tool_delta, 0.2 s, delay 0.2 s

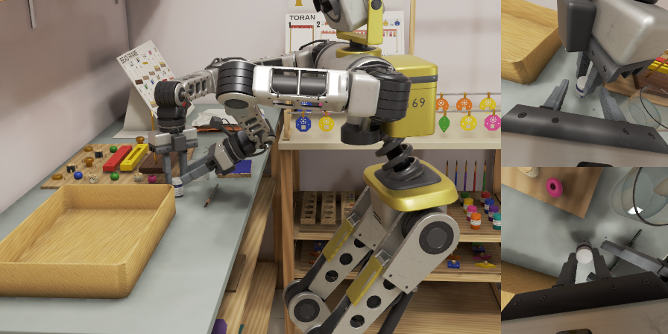R -205 541 1615, 0 100 0, 86 0 50, 29. L -176 535 1615, -88 47 1, 1 0 100, 58. Base. Camera 591, -1 31 95, 100 4 0

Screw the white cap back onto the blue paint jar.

R501499498500500500490 L500500496500500500500 B500500500
